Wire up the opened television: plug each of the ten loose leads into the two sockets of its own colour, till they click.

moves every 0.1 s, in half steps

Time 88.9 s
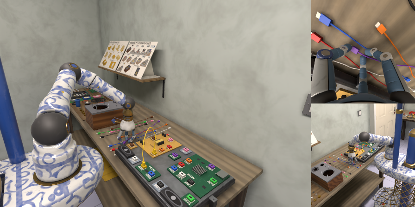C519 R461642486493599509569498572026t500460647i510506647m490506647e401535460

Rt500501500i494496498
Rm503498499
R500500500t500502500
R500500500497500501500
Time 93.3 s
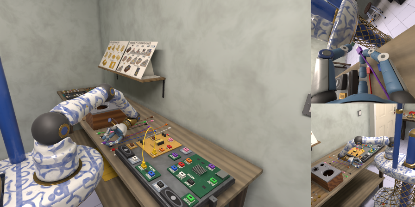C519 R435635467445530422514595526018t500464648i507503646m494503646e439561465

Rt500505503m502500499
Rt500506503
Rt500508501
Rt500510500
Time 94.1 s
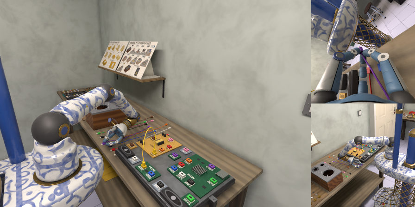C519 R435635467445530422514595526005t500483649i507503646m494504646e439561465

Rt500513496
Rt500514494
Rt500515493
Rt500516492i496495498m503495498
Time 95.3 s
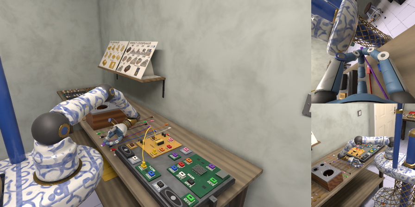C519 R435635467445530422514595526002t500491646i510499646m492499645e439561465

Ri490505498
Ri488504497
Ri487503496
Ri486501494m506499498
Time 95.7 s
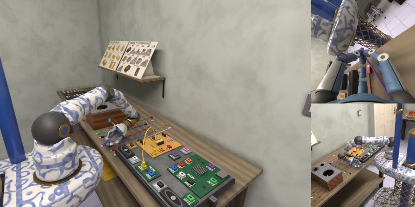C519 R435635467445530422514595526001t500492647i506506647m490505647e439561465

Ri487500494m509498496
Rt500500499i489498494m512497494
Rt500499499i491496494
Ri493493495m512497494
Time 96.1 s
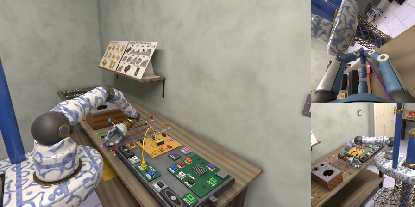C519 R435635467445530422514595526001t500492646i505506647m491505647e439561465

Ri494492495m512497494
hold
hold
R501478498521500484500
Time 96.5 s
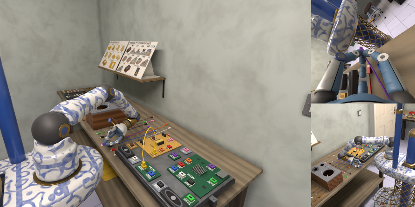C519 R435635467445532423516595528001t500490646i506504647m492503647e439561465

R499456497541500470500
R497438497549500465500
R500430500549500465500
R502418501549500465500
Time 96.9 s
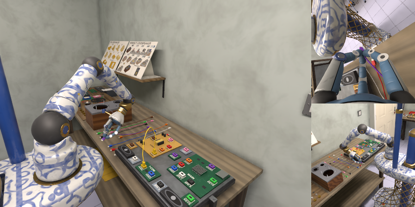C519 R435622467458570442538571559001t500490646i506504647m492503646e429527456

R499408502550500463500e438356396
R501396504550500463500e440370378
R504386506547500464500e452388361
R506380506547500464500
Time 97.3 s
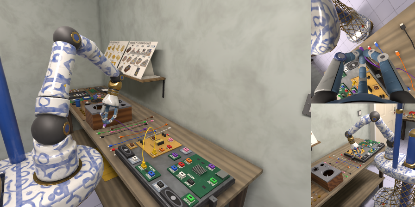C519 R436600469482595474553532579001t500490646i506504647m492503646e417498429

R505376508546500466500
R505376508538500471500
R507378511527502478500
R508378513515504488500
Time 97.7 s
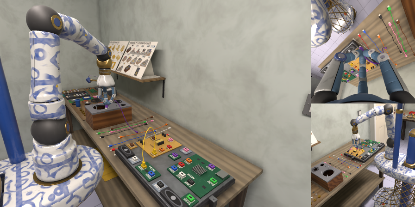C519 R438573472500600501556499583001t500490646i506504647m492503646e417487398

R510378512505506493500
R512380513501506496500
R515380512501506496500
R530384505501508496500
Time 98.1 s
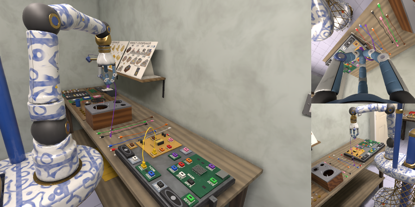C519 R442546475504600504560494580001t500490646i506504647m492503646e417486393

R549392499501508496500
R574414491501508496500
R594436481501508496500
R608460473501506496500
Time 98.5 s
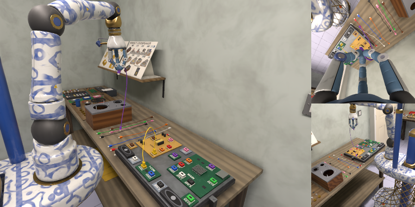C519 R459529472507600506565491576001t500490646i506504647m492503646e419487397

R615482470503506497500
R619494466503508497500
R617498464502508494500
R615500465502506494500e526512539
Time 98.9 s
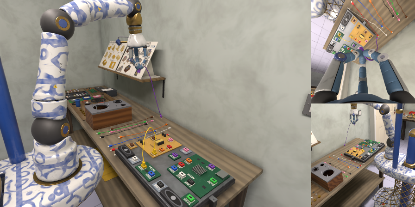C519 R485528465509599508569488572001t500490646i506504647m492503646e423488403

R617502466504506495500e535516545
R617502466504508495500e548522543
R617502464504508495500e560528541
R617506464504508495500
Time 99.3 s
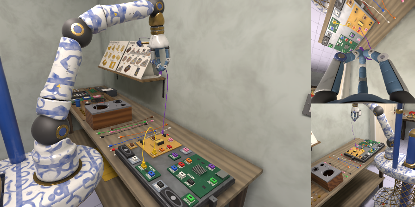C519 R508528458512599510572484568001t500490646i506504647m492503646e434493413

R612516466504508495500
R595546466505506493500
R576576468505506493500
R557592465506508496500
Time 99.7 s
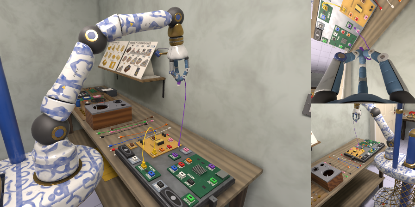C519 R529537451515598513575480564001t500490646i506504647m492503646e446498416

R552598462506508496500
R561588450504506495500
R569574440501504496500
R574566436503504499500
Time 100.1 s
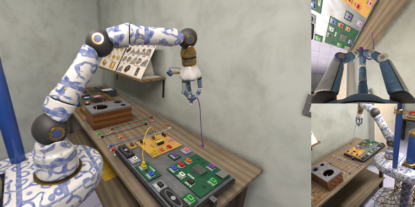C519 R545558438518597515577477559001t500490646i506504647m492503646e452501415

R577564434
R574570436e563542495
R568580442
R557592455
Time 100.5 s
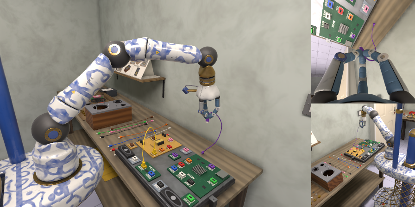C519 R561575425518597515578477558001t500490646i506504647m492503646e467510413

R545602463
R531602473
R521598484
R512588490
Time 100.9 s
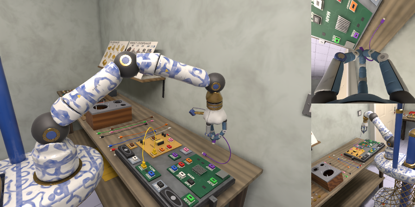C519 R568597419518597516578476558001t500490646i506504647m492503646e476519412

R509578493
R506566496501500498500
R503556499e511522510
R500544500
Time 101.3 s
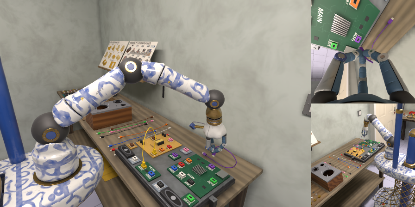C519 R569611418518597516578476558001t500490646i506504647m492503646e480524413

R500532500
R500516500
R500506500
hold
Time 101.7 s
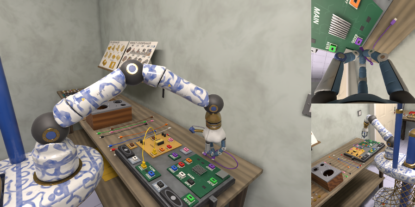C519 R569614418519597516578476558001t500490646i506504647m492503646e481526413

hold
hold
hold
hold
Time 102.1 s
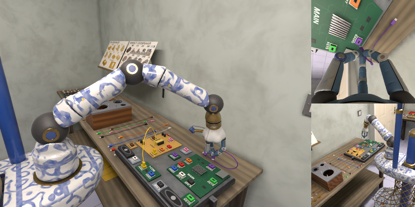C519 R569614418519597516578476558001t500490646i506504647m492503646e481526414

hold
hold
hold
hold
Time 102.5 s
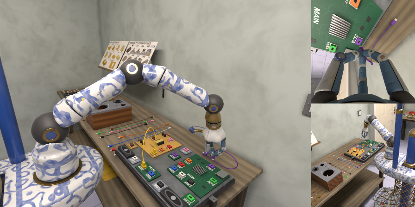C519 R569614418519597516578476558001t500490646i506504647m492503646e481526414

hold
hold
hold
hold
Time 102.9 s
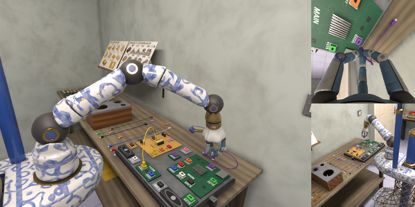C519 R569614418519597516578476558001t500490646i506504647m492503646e481526413

hold
hold
hold
hold
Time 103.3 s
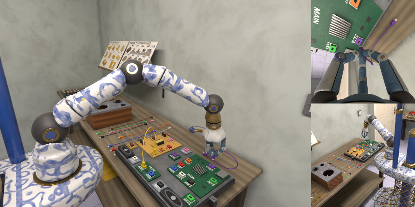C519 R569614418519597516578476558001t500490646i506504647m492503646e481526414

hold
hold
hold
hold
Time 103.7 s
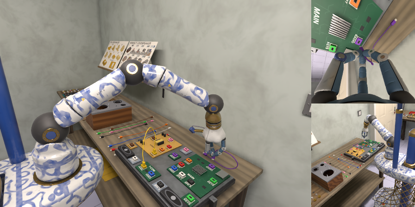C519 R569614418519597516578476558001t500490646i506504647m492503646e481526414

hold
R501506496508502507500t500502501i499499499m503500499
R503514492516504514500t500504501i498498498m505501498
R505520491523504523500t500505501i497497497m507501497
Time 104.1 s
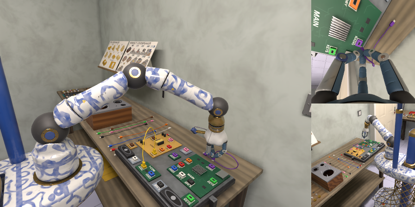C519 R569616418512597523581477555001t500492647i508505647m492504647e484529410

R503522491526504529500t500505500i494495495m509501496
R503520491520502522500t500504499i491493493m511499494
R504518495513502511500t500502497i488491491m508498495
R503512499
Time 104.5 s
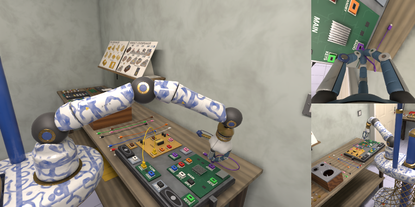C519 R570621417499594535585482550001t500493647i509504646m493505646e492539401

R503508499502500501500
R502506501
hold
hold
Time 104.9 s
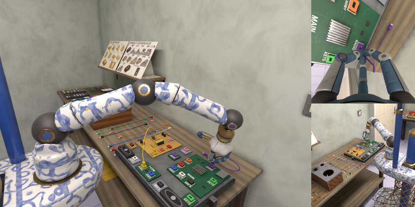C519 R570622417499594535584482550001t500492646i509504646m492504646e493541400

hold
hold
R497500497
R493500495
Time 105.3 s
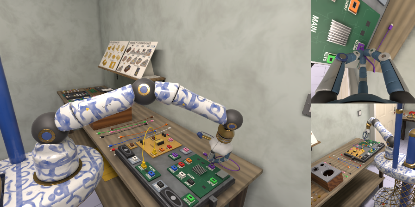C519 R570622416499594535584482550001t500492646i509504646m492504646e493540400

R497502497
hold
R502504501
hold
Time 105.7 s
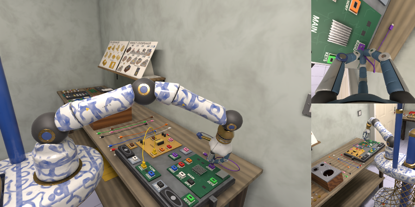C519 R570623416499594535584482550001t500492646i509504646m492504646e493540400

R500502500
R500504500
hold
R500500500500502500500
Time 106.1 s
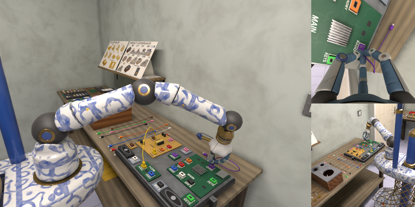C519 R570623416499594535585482550001t500492646i509504646m492504646e493541400

R499500497500518500500
R499500497500536500500
R497500497500544500500t500499500i496499499m503499499
R497502497500544500500t500499501i493498499m504498499
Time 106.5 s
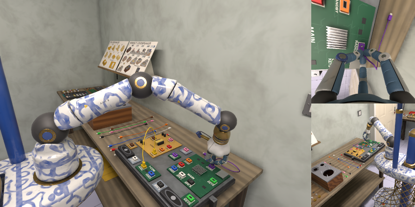C519 R569623415508594534595482526001t500492646i509504646m492504646e490535403

R496500499500544500500i490498498m505498499
R497500501500542500500i488497496m504499499
R497502501500534500500i486496493m503499498
R497502501497522501500i485496491e490494522
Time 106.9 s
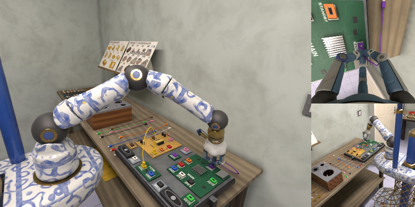C519 R569623415517593531598482501001t500491647i507504648m491503647e486530407

R500502506488508504500
R500502513478496507500
R502502513473492509500t500501499i498499497m504500498
R502504513471492509500i497499496
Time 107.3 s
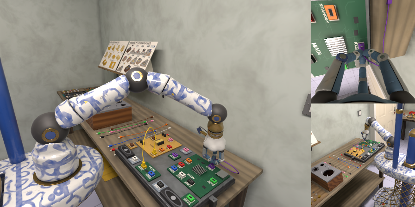C519 R569623417512598516599487503001t500492647i508504647m491504647e485533414

R502504513471490509500t500502498i497499496
R500504513473490509500i494497495
R499504508483494507500i491496494
Rt500500501i488495494m504498499
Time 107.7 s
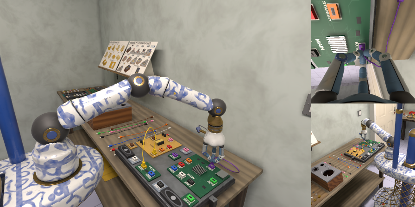C519 R569623418508600501599492509001t500492646i508505645m492504646e486539419

hold
hold
Ri496498499m505499498
Ri494497499m508498497
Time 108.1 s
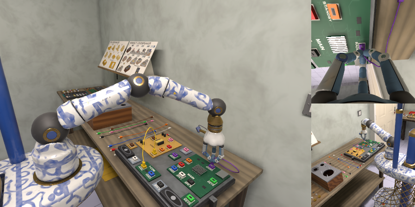C519 R569623419508600501599492509001t500492647i508504646m492504647e486539419

Ri492496497m511497495
R497506501i489495496m513497494
R497508501i487495494m515496492
R498512499i486494492m518496490
